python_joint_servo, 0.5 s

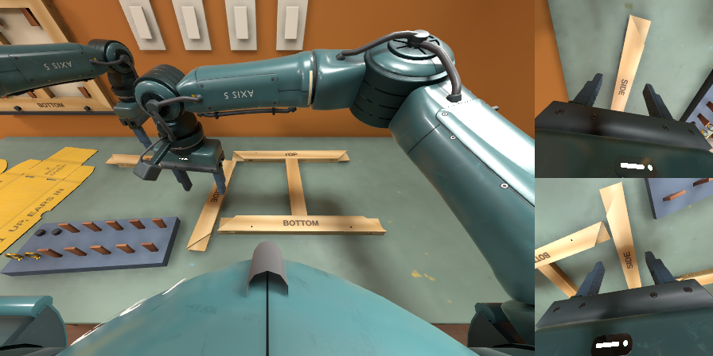R joints 104 -10 -96 80 -76 85 -84, 373 144 903, 1 0 -100, 13 99 0, 72. L joints 111 42 -119 68 -70 83 -74, 566 338 903, 0 0 -100, -100 7 0, 72. Torso joints 289. Base. Head 0 47. Camera 109 1 1216, 68 0 -73, 0 -100 0
right.servo_j([1.815, -0.180, -1.670, 1.389, -1.321, 1.480, -1.468])
right.gripper.move(0.072)
left.servo_j([1.940, 0.736, -2.081, 1.184, -1.219, 1.442, -1.284])
left.gripper.move(0.072)
torso.move(0.289)
base.move(0.000, 0.000, 0.000)
head.move(0.000, 0.822)

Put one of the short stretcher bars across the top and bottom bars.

right.servo_j([1.814, -0.182, -1.670, 1.388, -1.321, 1.480, -1.469])
left.servo_j([1.940, 0.737, -2.081, 1.183, -1.219, 1.441, -1.285])
base.move(0.000, 0.011, 0.000)
